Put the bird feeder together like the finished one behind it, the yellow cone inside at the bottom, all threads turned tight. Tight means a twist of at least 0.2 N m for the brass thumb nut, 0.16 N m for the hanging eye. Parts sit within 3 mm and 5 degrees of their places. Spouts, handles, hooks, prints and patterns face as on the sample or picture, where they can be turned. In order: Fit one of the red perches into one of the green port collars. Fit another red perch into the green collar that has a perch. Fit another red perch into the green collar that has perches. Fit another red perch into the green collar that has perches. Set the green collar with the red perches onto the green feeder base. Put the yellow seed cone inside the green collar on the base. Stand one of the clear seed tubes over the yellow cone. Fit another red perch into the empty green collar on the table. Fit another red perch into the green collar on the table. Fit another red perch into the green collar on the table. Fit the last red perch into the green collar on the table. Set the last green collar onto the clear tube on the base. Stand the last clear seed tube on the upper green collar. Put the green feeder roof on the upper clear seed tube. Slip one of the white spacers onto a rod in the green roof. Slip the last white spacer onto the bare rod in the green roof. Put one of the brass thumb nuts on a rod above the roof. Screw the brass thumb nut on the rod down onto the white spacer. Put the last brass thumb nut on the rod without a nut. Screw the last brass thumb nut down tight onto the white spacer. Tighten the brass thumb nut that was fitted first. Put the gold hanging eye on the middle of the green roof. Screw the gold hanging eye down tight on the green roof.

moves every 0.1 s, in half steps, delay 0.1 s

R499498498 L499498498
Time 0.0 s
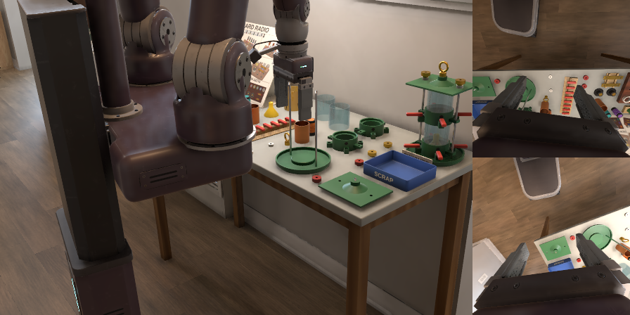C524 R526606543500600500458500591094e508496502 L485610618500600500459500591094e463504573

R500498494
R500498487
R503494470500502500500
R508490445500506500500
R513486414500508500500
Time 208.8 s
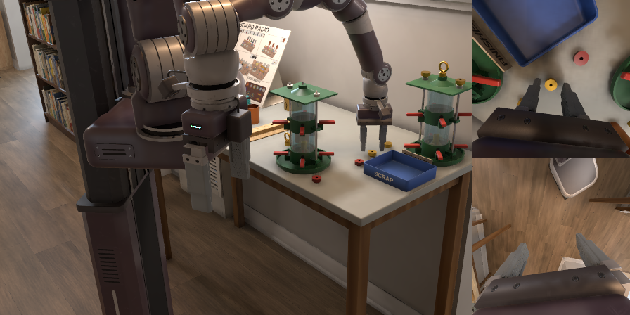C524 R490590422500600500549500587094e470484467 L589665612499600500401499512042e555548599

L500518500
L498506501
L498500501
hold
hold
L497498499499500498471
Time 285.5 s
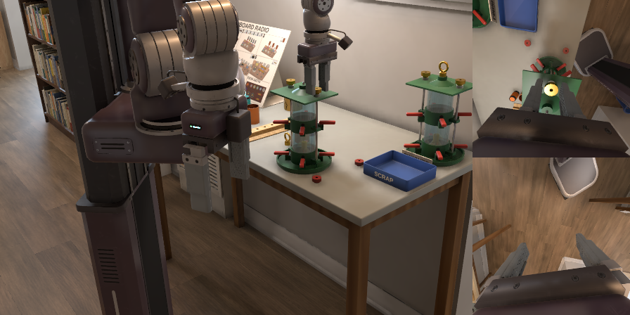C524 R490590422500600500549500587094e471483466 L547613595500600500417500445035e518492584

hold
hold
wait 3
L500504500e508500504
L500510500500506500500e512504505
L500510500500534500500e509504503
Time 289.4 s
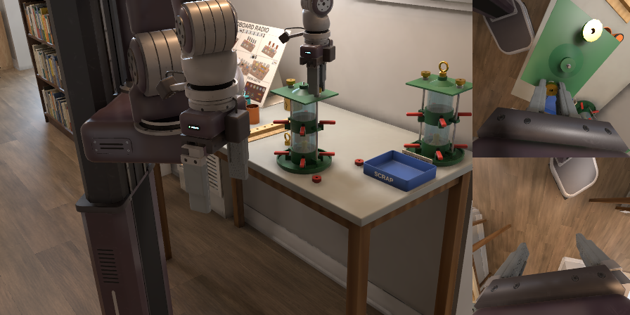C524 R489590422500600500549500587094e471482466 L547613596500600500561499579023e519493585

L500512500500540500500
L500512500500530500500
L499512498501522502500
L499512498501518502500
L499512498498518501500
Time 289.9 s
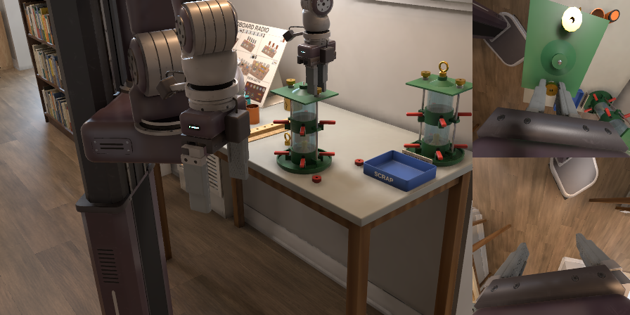C524 R489590422500600500549500587094e471483466 L547613596500600501580499560023e519493585

L499510498498518501500
L497510499500518500500
L497510499500520500500
L497510499500520500500
L497510499498518501500
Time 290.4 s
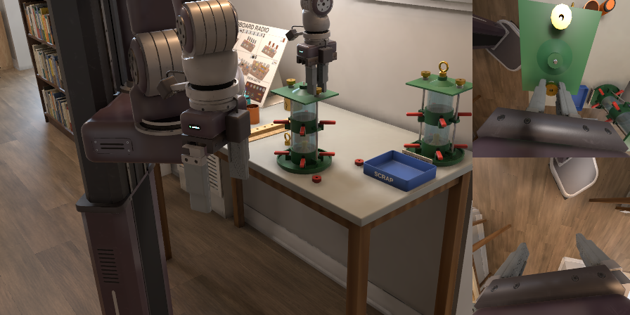C524 R489590422500600500549500587094e471483466 L547613596501600500587499549023e518493585

L497510499499518503500
L497510499501520502500
L501500502500498500500
hold
hold
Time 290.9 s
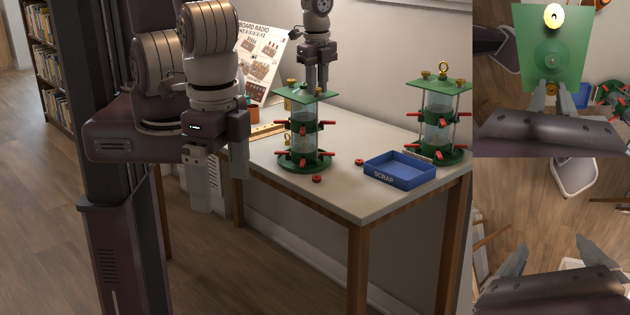C524 R490590422500600500549500587094e471483466 L547613596500600500590500544023e519493585

hold
hold
L500500500500500500512
hold
hold
hold
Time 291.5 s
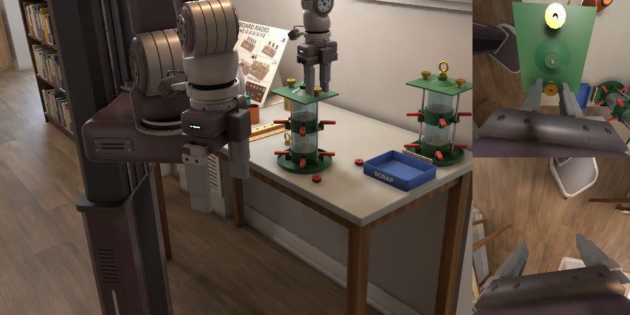C524 R490590422500600500549500587094e471483466 L547613596500600500590500544035e519493585

hold
L500494500
L500486500
L498470501
L496454501500498500500
L496452501500490500500
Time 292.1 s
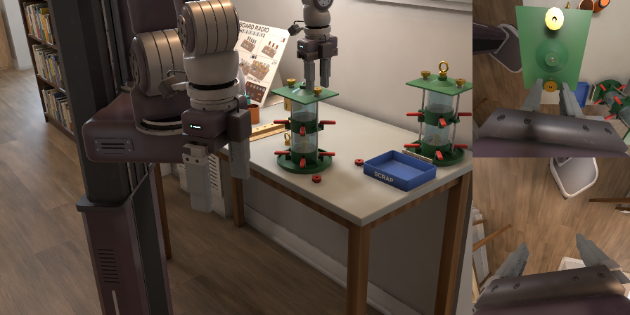C524 R490590422500600500549500587094e471483466 L547609596500600500590500544035e516491584

L493460504500478500500
L491476511500458500500
L489490518500440500500
L486498521500422500500
L482500524500410500507
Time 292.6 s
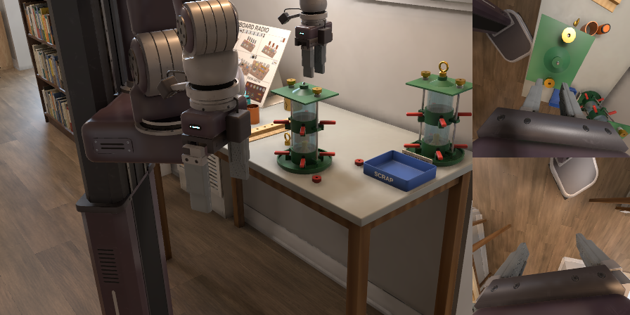C524 R490590422500600500549500587094e471483466 L545601599501600500568499574035e509486583

L481500525500406500500
L479498526500404500500
L481498525500402500500
L481498525500404500500
L481498525500404500500
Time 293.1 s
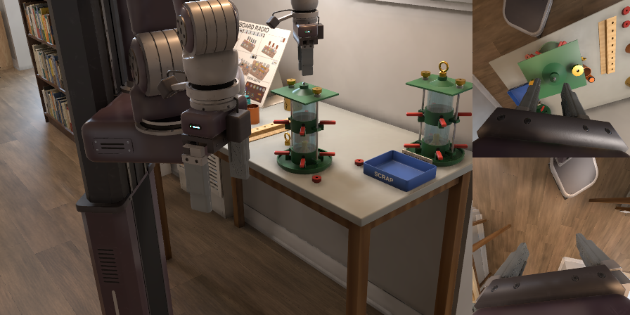C524 R489590422500600500549500587094e471483466 L540601605501600500486500599042e507486585

L481500525500404500500
L481502525501404502500
L481502527501404502500
L481500527500404500500
L482500524500406500500
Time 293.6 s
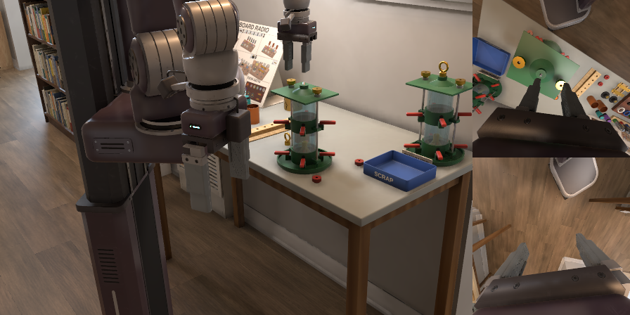C524 R490590422500600500549500587094e471483466 L535602612500600500414500551042e505486588

L484500522500414500500
L485502519500424500500
L488510514500444500500
L492518509502464499500
L497522503503484501500
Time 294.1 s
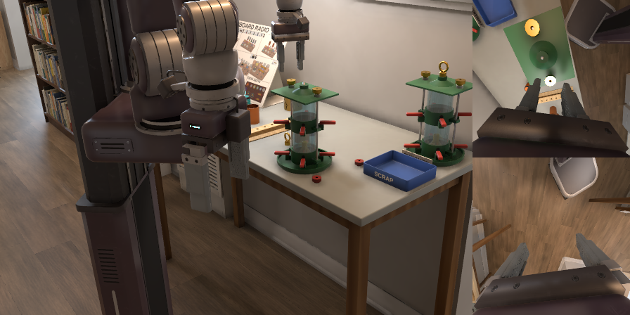C524 R489590422500600500549500587094e471483466 L532603617500600499401500489042e504487592

L500518500500496500500
L500512500500500500500
L500508500
hold
hold
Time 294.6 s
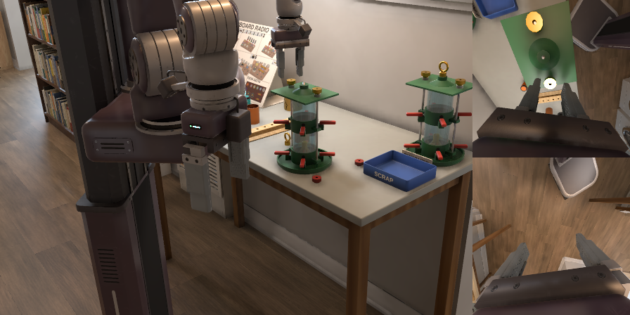C524 R490590422500600500549500587094e471483466 L531607618499600500402499481042e506489594

hold
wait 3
L500504500499492498500
L503510501499486498500
L503518501500490500500
L502524499500496500500
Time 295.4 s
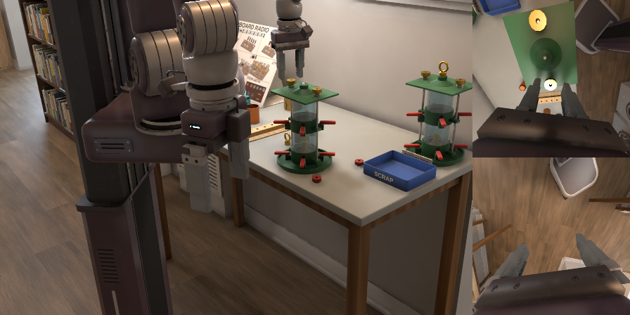C524 R489590422500600500549500587094e471483466 L532609618500600500403500476042e507490595

L499518498
L500508500
hold
hold
L499498498500500500471
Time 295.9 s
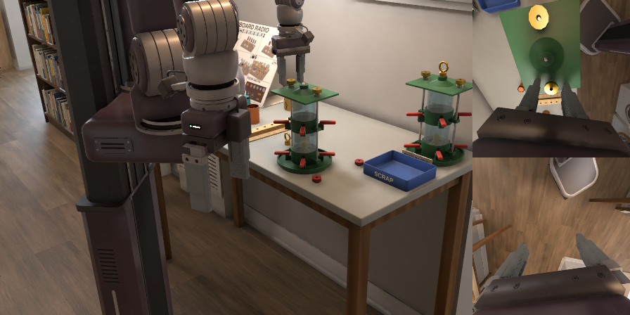C524 R490590422500600500549500587094e471483466 L532612618500600500403500475042e509492597

hold
L500500500
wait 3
L498506501
L498510501500506500500
L498512501500534500500
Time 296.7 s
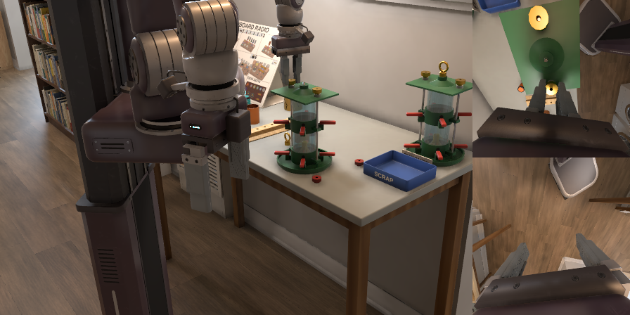C524 R489590422500600500549500587094e471482466 L532612618500600500403500475023e509492597

L498512501500568500500
L498512501500594500500
L498512501501606502500
L498512501501612502500
L498512501501612502500
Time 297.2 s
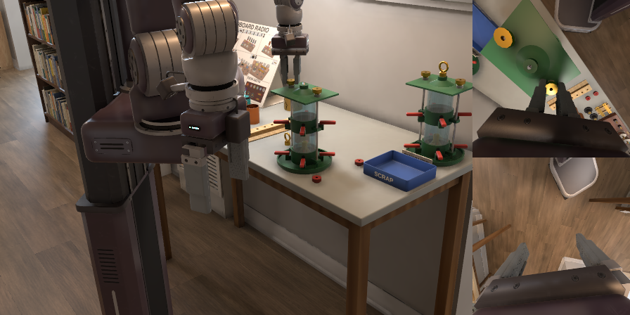C524 R489590422500600500549500587094e471483466 L532612618501600500407500536023e509492597

L498512501500602500500
L500512500498590501500
L500512500499572503500
L500512500501556502500
L500512500500538500500
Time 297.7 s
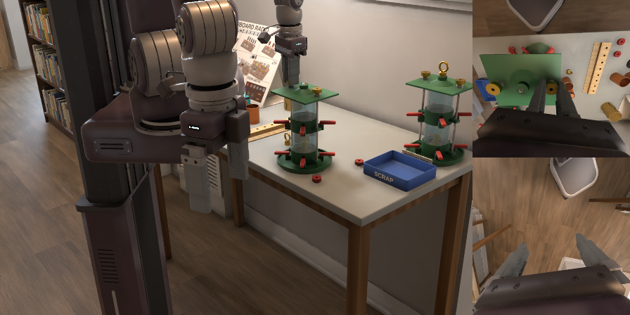C524 R489590422500600500549500587094e471483466 L532612618501600500466500594023e509492597

L500512500500524500500
L500512500500518500500
L500512500500518500500
L500510500498518501500
L500510500499518503500
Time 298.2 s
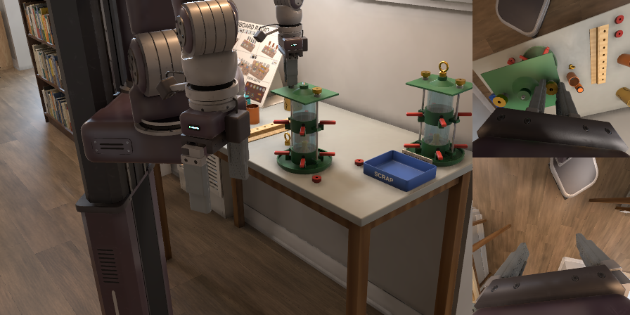C524 R489590422500600500549500587094e471483466 L532612618501600500489500599023e509492597

L500510500501518502500
L500510500500518500500
L500510500500518500500
L500510500500518500500
L500510500500518500500
